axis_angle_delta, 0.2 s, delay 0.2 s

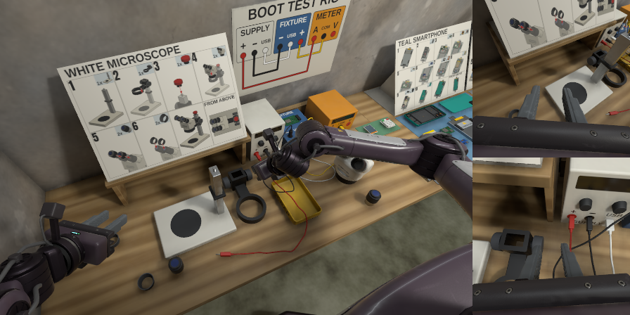R 585 -59 92, 62 8 -78, 19 -98 5, 29. L 488 361 229, 66 -47 -59, -58 -82 0, 35. Base. Camera 129 204 762, 60 -24 -77, -38 -92 -1

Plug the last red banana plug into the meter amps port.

right position: -8.3 7.3 -0.6; rotation: -0.20 0.34 0.92 23.2; gripper: 2.8
left position: 0.0 0.0 0.0
